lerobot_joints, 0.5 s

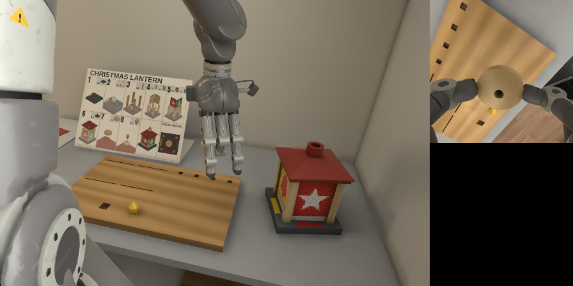R joints -44 21 -28 112 -1 57 115, 519 181 210, 2 3 -100, -52 -85 -3, 49, tips 0 -39 162, 30 95 176, 0 33 160, -30 95 176. Torso joints 753. Camera 61 -220 537, 67 58 -46, 67 -74 5
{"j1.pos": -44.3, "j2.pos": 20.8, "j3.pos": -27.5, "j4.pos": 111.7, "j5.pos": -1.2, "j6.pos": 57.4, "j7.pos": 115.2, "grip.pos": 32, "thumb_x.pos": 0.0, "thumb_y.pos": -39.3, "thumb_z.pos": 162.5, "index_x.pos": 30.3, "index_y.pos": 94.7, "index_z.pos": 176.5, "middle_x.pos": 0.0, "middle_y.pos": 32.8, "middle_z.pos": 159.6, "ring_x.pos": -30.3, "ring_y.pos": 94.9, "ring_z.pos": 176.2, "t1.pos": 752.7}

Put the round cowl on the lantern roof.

{"j1.pos": -31.6, "j2.pos": 26.5, "j3.pos": -28.5, "j4.pos": 99.3, "j5.pos": -1.1, "j6.pos": 66.5, "j7.pos": 100.1, "grip.pos": 22, "thumb_x.pos": 0.0, "thumb_y.pos": -31.8, "thumb_z.pos": 160.5, "index_x.pos": 30.3, "index_y.pos": 94.3, "index_z.pos": 176.7, "middle_x.pos": 0.0, "middle_y.pos": 23.3, "middle_z.pos": 156.5, "ring_x.pos": -30.3, "ring_y.pos": 94.5, "ring_z.pos": 176.3, "t1.pos": 752.7}
